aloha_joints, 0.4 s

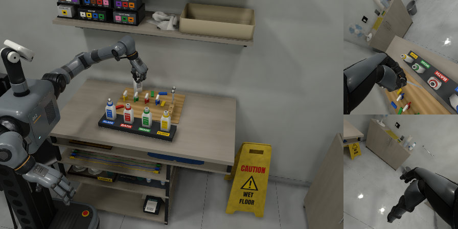R joints -32 78 67 135 92 -88 28, 391 -409 1210, 0 0 -100, 100 0 0, 96, tips 17 -13 122, 29 106 123, 6 107 125, -18 107 121. L joints 5 84 23 118 86 -98 7, 459 440 1168, -21 22 -95, -93 26 26, 3, tips 17 -35 124, 24 -55 124, 6 -53 126, -14 -43 56. Torso joints 680. Base. Camera 859 -987 2051, -11 79 -61, 99 16 4
[0.094, 1.467, 0.407, 2.056, 1.493, -1.710, 0.121, 0.03, 0.017, -0.035, 0.124, 0.024, -0.055, 0.124, 0.006, -0.053, 0.126, -0.014, -0.043, 0.056, -0.558, 1.362, 1.165, 2.358, 1.610, -1.544, 0.494, 1.00, 0.017, -0.013, 0.122, 0.029, 0.106, 0.123, 0.006, 0.107, 0.125, -0.018, 0.107, 0.121, 0.680, 0.000, 0.000, 0.000]

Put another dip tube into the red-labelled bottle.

[0.041, 1.412, 0.458, 2.224, 1.487, -1.736, 0.250, 0.00, 0.017, -0.047, 0.120, 0.024, -0.051, 0.123, 0.006, -0.046, 0.122, -0.013, -0.042, 0.057, -0.558, 1.363, 1.165, 2.359, 1.610, -1.544, 0.496, 1.00, 0.017, -0.013, 0.122, 0.029, 0.106, 0.124, 0.006, 0.107, 0.125, -0.018, 0.107, 0.121, 0.680, 0.000, 0.000, 0.000]
